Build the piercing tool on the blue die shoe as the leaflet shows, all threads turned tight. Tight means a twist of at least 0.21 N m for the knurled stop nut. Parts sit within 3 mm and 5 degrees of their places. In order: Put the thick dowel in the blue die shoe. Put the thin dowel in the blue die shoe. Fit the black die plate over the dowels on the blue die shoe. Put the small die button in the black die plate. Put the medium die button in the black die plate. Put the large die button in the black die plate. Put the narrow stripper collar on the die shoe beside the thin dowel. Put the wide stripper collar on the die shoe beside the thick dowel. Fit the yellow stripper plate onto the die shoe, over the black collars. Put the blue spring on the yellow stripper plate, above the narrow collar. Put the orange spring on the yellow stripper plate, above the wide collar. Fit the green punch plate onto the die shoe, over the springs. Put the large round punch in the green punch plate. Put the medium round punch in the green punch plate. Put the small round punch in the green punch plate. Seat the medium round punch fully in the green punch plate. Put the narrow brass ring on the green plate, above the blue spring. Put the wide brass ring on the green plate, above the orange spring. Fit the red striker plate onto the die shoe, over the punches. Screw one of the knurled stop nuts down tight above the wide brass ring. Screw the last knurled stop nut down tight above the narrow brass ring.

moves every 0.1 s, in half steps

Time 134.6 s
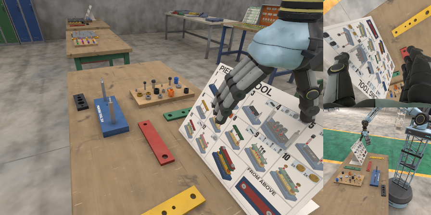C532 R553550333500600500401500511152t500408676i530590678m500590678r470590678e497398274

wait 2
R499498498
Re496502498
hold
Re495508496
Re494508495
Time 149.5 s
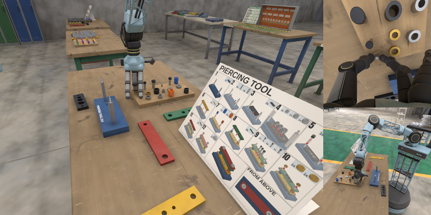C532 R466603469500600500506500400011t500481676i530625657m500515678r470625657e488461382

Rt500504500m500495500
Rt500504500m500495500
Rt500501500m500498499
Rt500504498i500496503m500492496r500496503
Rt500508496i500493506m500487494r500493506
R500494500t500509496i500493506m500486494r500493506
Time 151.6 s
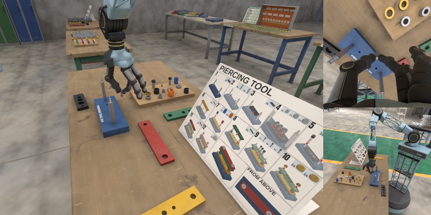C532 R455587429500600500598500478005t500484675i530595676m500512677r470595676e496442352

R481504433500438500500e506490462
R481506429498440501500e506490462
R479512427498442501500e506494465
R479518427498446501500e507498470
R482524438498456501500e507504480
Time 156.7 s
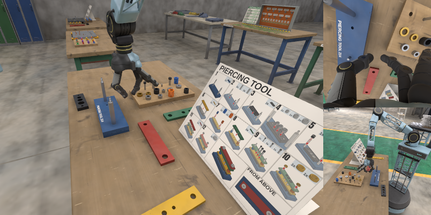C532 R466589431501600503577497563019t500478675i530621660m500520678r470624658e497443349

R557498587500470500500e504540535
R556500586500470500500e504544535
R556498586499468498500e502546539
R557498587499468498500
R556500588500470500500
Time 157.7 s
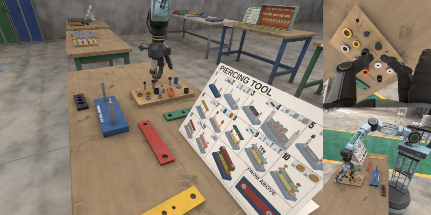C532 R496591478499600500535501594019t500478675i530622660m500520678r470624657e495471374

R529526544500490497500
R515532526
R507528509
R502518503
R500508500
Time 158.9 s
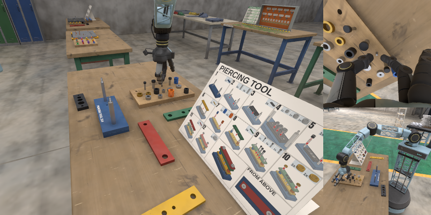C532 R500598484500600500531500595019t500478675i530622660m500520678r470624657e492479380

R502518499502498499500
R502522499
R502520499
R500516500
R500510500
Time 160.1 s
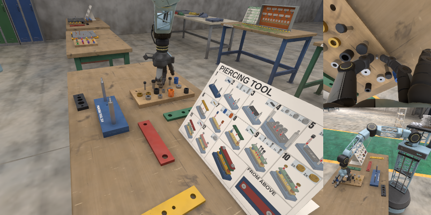C532 R501604484500600500530500595013t500481675i530621660m500517678r470624657e492482381

Rt500504500m500495500
Rt500504500m500495500
Rm500495500
Rt500504501m500495500
Rt500501500m500497499
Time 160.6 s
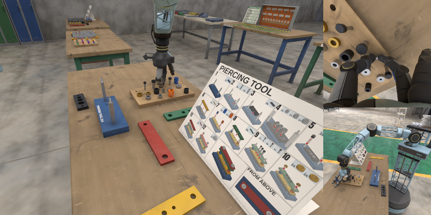C532 R501603484500600500530500595005t500484676i530621661m500512679r470624657e492482381

Rt500504498i500501499m500491496r500495504
Rt500507496i500497503m500486493r500493506
R500494500t500508496i500493505m500486493r500493506
R500484500t500509496i500492506m500486494r500492506
R499468498i500493505r500492506
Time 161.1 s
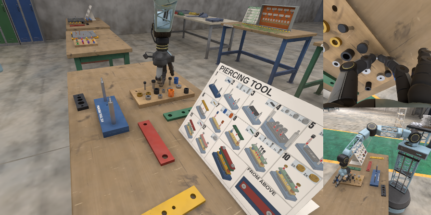C532 R501601484500600500530500595003t500485675i530613666m500511677r470615664e493481381

R498454497501502502500t500509497i500492505r500492506
R493448481501506502500i500492505r500492505
R481452456500512500500i500493504r500492505
R471462434500518500500i500493504r500492505
R464478417498522501500r500492505
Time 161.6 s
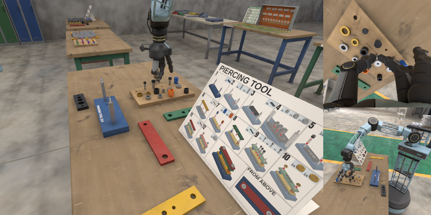C532 R496590473501600501540498592003t500485675i530603673m500511678r470604672e496469371

R454490411498526501500i500495503
R442496416498530501500
R432496421498532501500
R423496430498532501500
R417498438498532504500
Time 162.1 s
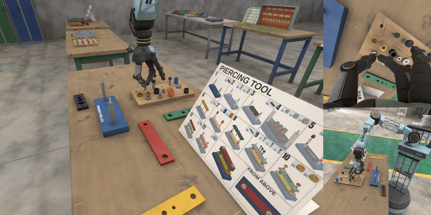C532 R478588452501600501565498576003t500485675i530599675m500511678r470599675e498453359

R412498444498532504500
R408496450498532501500
R406496454498532501500
R406500456498530501500
R408502460498528501500e483478521
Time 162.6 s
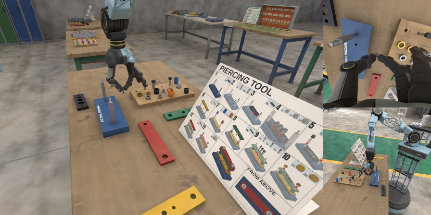C532 R453588438501600500584499554003t500485675i530599675m500511678r470599675e493442361

R413506463498524501500e487490523
R424514467500518503500
R443524476500512503500
R464530482498508501500
R480530490
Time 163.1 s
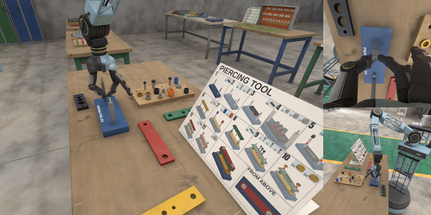C532 R438594431500600500591500542003t500485675i530599675m500511678r470599675e490442368

R489524496
R497514500
hold
hold
hold
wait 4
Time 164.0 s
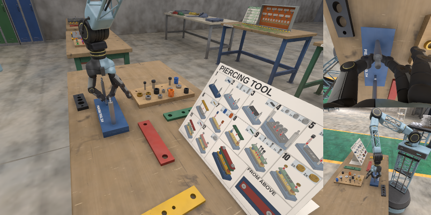C532 R437596431500600500591500542003t500485675i530599675m500511678r470599675e490445370

R499502498502502499500
R499504498505502496500
R499504498505500496500
R502504499
R502506499
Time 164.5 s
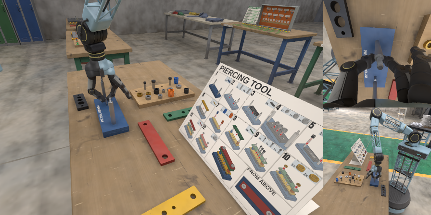C532 R437597431502600502591497541003t500485675i530599675m500511678r470599675e490445370

R500506500
R500506500
R500506500
R500506500
R500508500
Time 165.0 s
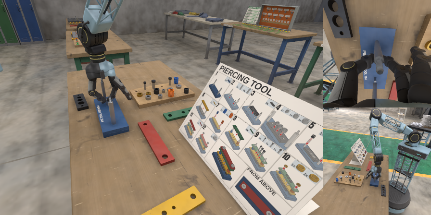C532 R437599431502600502591497541003t500485675i530599675m500511678r470599675e490446371

R500510500
R500512500
R500510500
R497508500
hold
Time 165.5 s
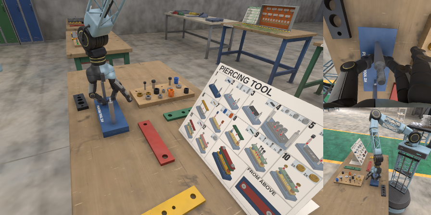C532 R437602431502600502591497541003t500485675i530599675m500511678r470599675e490448372

R500502500
hold
hold
R500500500
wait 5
Rt500505498m500490496
Rt500489505i500498500m500507503r500498500
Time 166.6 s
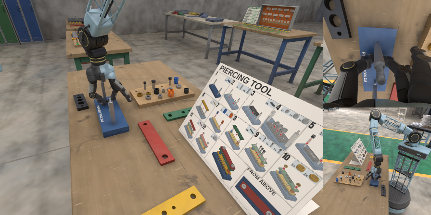C532 R437602431502600502591497541003t500485675i530599675m500511678r470599675e490448372

Rt500460510i500495502m500541508r500495502
Rt500436505i500493502m500560505r500493502
Rt500436502i500494502m500558501r500494502
Rt500442496
Rt500462491m500527494
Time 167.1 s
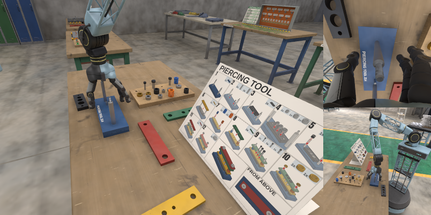C532 R437602431501600502591498541123t500427683i530591678m500573684r470591678e490448372

Rt500480493m500517495
hold
R500496500t500499497i500496500m500502497r500496500
R500488500t500505499i500493501m500495499r500492501
R498480501t500509499i500490500m500491499r500490500
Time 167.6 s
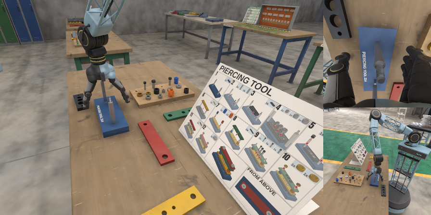C532 R437601431502600502591498541152t500411677i530587678m500586678r470587678e490447372

R496474505t500510499i500490500m500490500r500490500
R491472512t500509500i500489500m500490500r500490500
R486472518499498498500t500508500i500490500m500490500r500489500
R480476526t500507500i500489500m500489500r500489500
R471484535500498500500t500506500i500489500m500489500r500489500
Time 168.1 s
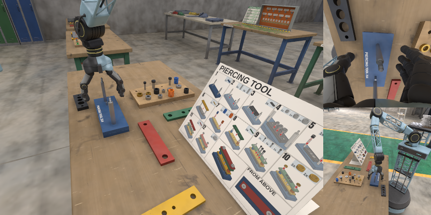C532 R434594435503600502591497542123t500424676i530570678m500571678r470570678e487442374

R467490543500498500500t500507500i500489500m500489500r500489500
R464496548500496500500t500507500i500489500m500489500r500489500e483516541
R459500549500496500500t500508500i500489500m500489500r500489500e483518541
R455502547500496500500t500509499i500489500m500489500r500488500e477518546
R452502542500496500500t500510499i500489500m500488500r500488500e472518549
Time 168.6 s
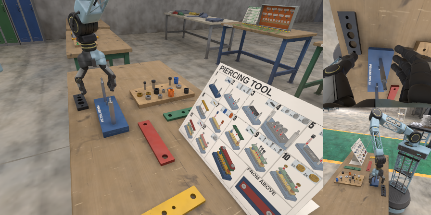C532 R424592447502600502589497545097t500434676i530554678m500554678r470554678e481445385

R446502534500496500500t500510500i500488500m500488500r500488500e473516546
R442502522500496500500t500510500i500495500m500495500r500495500
R439502506t500510500i500495500m500495500r500495500
R440504494500498500500t500510500i500497500m500497500
R445508484500496500500t500510500
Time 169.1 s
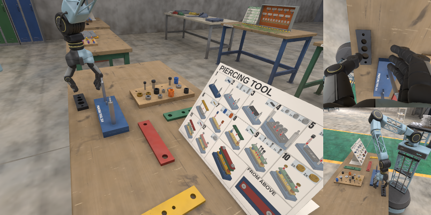C532 R408593452502600501588497548073t500447676i530544678m500544678r470543678e474448396

R454512483t500501500
R463518485500498500500t500504499i500496499m500496499r500497499e489518521
R473524488t500502500i500499500m500499500r500499500
R482528493t500505500
R492526496t500502500i500499500m500499500r500499500
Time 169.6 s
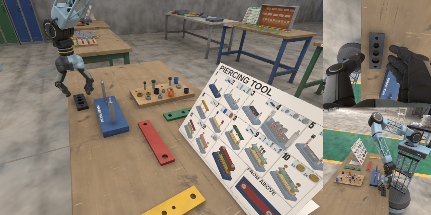C532 R399599448503600501587497549065t500453676i530541678m500541678r470541678e470452402

R498522497t500506500i500497500m500497500r500497500
R499516498t500502500i500501500m500501500r500501500
R500512500i500501500m500501500r500501500
Rm500502500
R500502500
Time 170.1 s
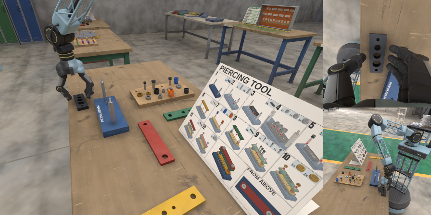C532 R398603448502600501587497549061t500456676i530541678m500541678r470541678e470455404

hold
hold
hold
hold
R502510499500498500500
R503520500
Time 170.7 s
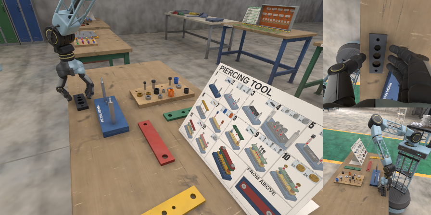C532 R398605448503600501587497550062t500456676i530541678m500541678r470541678e470456404

R503526500
R500526500
R499520498
R500512500e500514503
R502508499e504512499
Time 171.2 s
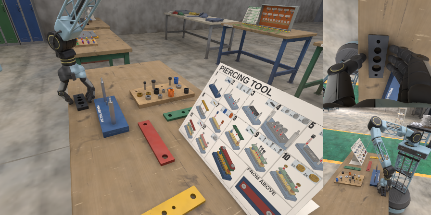C532 R398609448502600501587498550061t500457675i530541678m500541678r470541678e470460405

hold
hold
hold
Rt500503500i500496500m500496500r500497500
Rt500504500i500495500m500495500r500495500
Ri500495500m500495500
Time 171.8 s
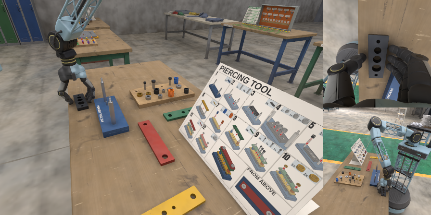C532 R398609448501600501587499550058t500457675i530539678m500539678r470539678e470461405

Rt500504501i500495500m500495500r500495500
Rt500504501i500495500m500495500r500495500
Ri500495500m500495500r500495500
Rt500505500i500500499m500500499r500499500
Ri500501500m500501500r500501500
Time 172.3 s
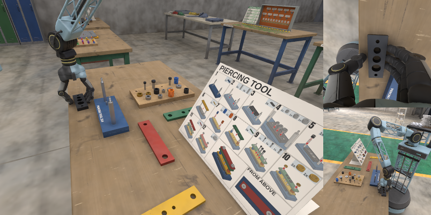C532 R398609448501600501587499550053t500458676i530535678m500535678r470534678e471461405

R503508500
Rt500505500i500501500
Rt500505500
hold
Rt500502500i500499500m500499500r500498500
Rt500509498i500495499m500495499r500495499
Rt500516496i500491498m500491498r500491498
Rt500522494i500489497m500489497r500489497
Rt500518496i500491498m500491498
Rt500519496i500490498m500490498r500490498
hold
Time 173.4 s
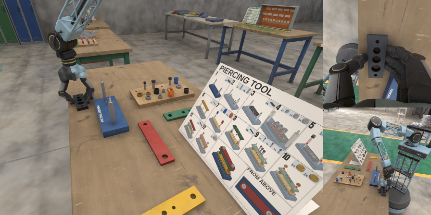C532 R398609448501600501587499550045t500463675i530531677m500531678r470531678e471461405

Rr500489498
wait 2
R500504500
R500500500
R502492499
R502480499
R504464495
R507452487
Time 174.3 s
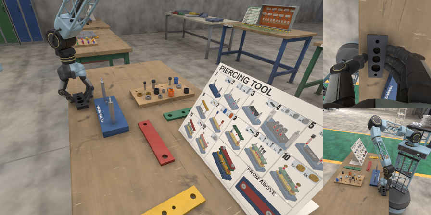C532 R399606447502600501587497550045t500463675i530531677m500531678r470531678e470457404

R514440476
R523438464500502500500e519446455
R533438452500504500500e526446442
R541438438
R547438431499504498500
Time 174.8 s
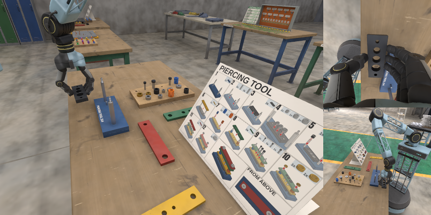C532 R406590436503600502587497548045t500463675i530531677m500531678r470531678e476442390

R551438428497504500500
R558438435498504501500e524438403
R567438443498504501500e522438394
R577440459498504501500
R583446476498504501500
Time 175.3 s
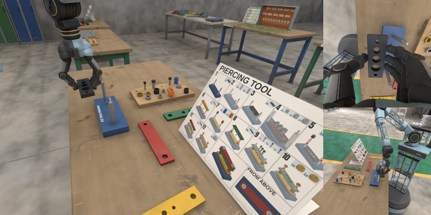C532 R423574420503600502589497545045t500464675i530531677m500531678r470531678e482423364

R586478494500504500500
R582514505499504498500
R557550509e530548500
R530570507499502498500
R513572500500504500500
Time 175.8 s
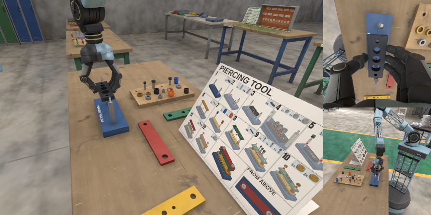C532 R441581420502600501590497543045t500464675i530531677m500531678r470531678e488428356

R504562499
R500548500
R500536500
R499524498e507528509
R499514498
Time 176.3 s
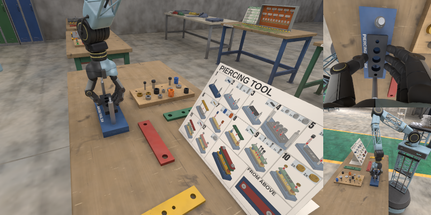C532 R442595420502600501591498541045t500464675i530531677m500531678r470531678e492440361

hold
hold
hold
hold
hold
hold
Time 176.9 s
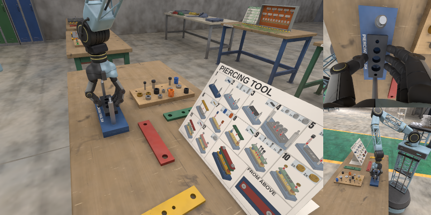C532 R442596420502600501591497541045t500464675i530531677m500531678r470531678e492441362

hold
R500498500
R500500500497500500500
R499500498496502501500
R499500498
R500500500
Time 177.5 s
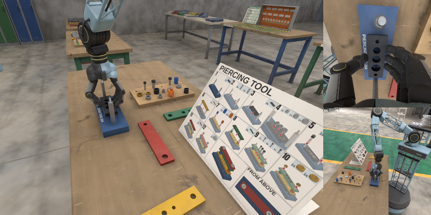C532 R442597420502600500591498541045t500464675i530531677m500531678r470531678e492441363

R500502500
R499502498
R499502498
R499502498
R500504500
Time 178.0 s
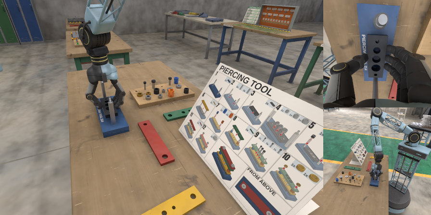C532 R442598420502600500591498541045t500464675i530531677m500531678r470531678e492443363

R500506500
R499506498
R499506498
R500506500
R500504500
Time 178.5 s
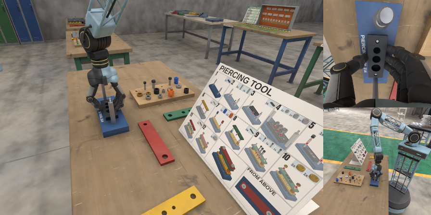C532 R442601420502600500591498541045t500464675i530531677m500531678r470531678e493445365

R500502500
R500500500
hold
hold
R500504500t500514497i500497500m500493499r500495499
Rt500500504i500519505m500508504r500514504
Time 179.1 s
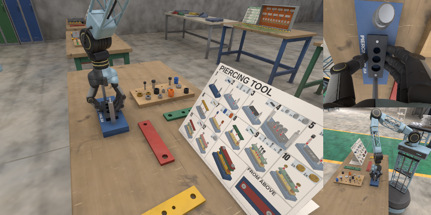C532 R442602420501600500591499541045t500464675i530532678m500532678r470532678e493446365

Rt500471507i500560499m500534505r500553501
R500504500t500452503i500577490m500548503r500585483
R503510500499500498500t500447498i500573482m500545498r500573481
Rt500454495i500538482m500527495r500545478
Rt500480495i500516490m500516495r500517488
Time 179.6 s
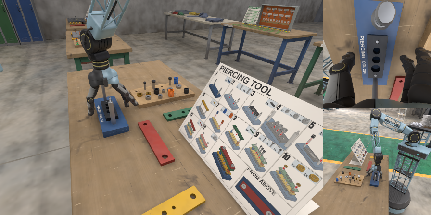C532 R442603420502600500591498541141t500417679i530612667m500581681r470616664e493447365

Rt500491497i500513490r500507494
Rt500494498r500505496
R500494500t500500498m500497499r500505496
R499488498t500505499m500492500
R502480499t500510499m500489500
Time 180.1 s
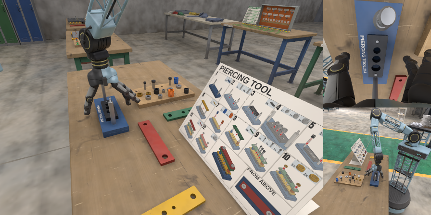C532 R442601420502600500591498541151t500411677i530624657m500585678r470624658e492445365

R507476502500502500500t500510499m500489500e499482486
R513474507500508500500t500510500m500489500
R522476509500514500500t500508500m500489500
R531478511500518500500t500507500m500489500
R538480513500524500500t500506500m500489500
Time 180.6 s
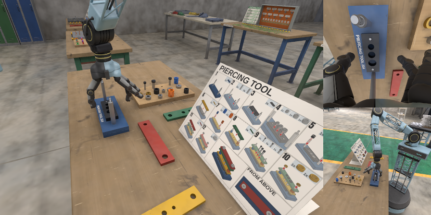C532 R447595422503600499595498532121t500424676i530624657m500568678r470623659e492440361

R543482517501528502500t500507500m500489500
R549486518501532502500t500508499m500489500
R553490520500536500500t500508499m500488500e510504480
R550492519500536500500t500509499m500488500
R549496518500536500500t500509500m500488500
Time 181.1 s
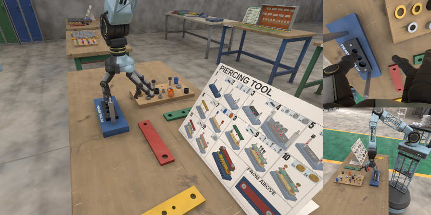C532 R460591427501600499600499501094t500435676i530624657m500552678r470623659e494439355

R548496516500536500500t500509500m500488500
R546496517500536500500t500510500m500488500
R545496519502536499500t500510500m500488500
R543498520502536499500t500510500m500488500
R543498520500536500500t500510500m500488500
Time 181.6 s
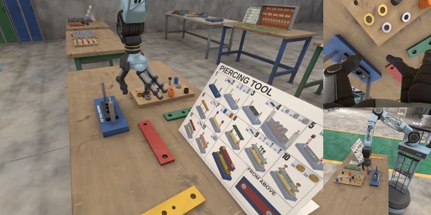C532 R472591432501600499594499467063t500448676i530624657m500534678r470623659e495440354

R543498520500536500500t500511500m500490500
R541496521502536499500t500511500m500495500
R538496523502536499500t500512500m500496500
R537498525500536500500t500512500m500498500
R538498526500538500500t500512500
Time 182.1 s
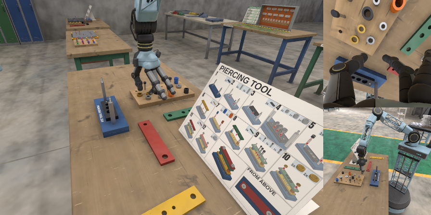C532 R484590438500600499577499436039t500463676i530624657m500524678r470623659e495442355

R538498529502536499500t500505500m500499500
R536496530502536499500t500504499i500498502m500491498r500500499
R534496534502536499500t500501500i500501500m500500499r500502498
R532496538502536499500t500505500m500501500
R529496544500536500500
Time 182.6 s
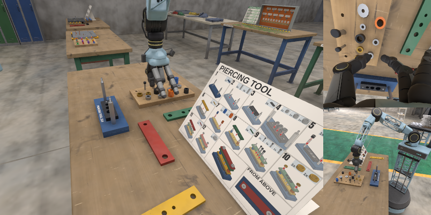C532 R493589447500600500550500413029t500470676i530624657m500522677r470621660e495445359

R525498546500536500500t500501500m500499500
R525500549500536497500t500506498i500498502m500489497r500500499
R523502550500534497500t500501500i500501499m500501500r500504496
R519504548502530499500
R516510541502524499500m500507502r500505496
